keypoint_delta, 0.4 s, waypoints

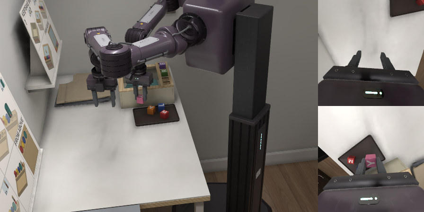R -129 984 1684, 0 100 0, -93 0 35, 29. L -260 899 1504, 0 100 0, 99 0 -12, 58. Base. Camera 1096, -3 52 85, 100 5 0

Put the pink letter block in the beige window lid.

R506474522471500505531500495 L500500500
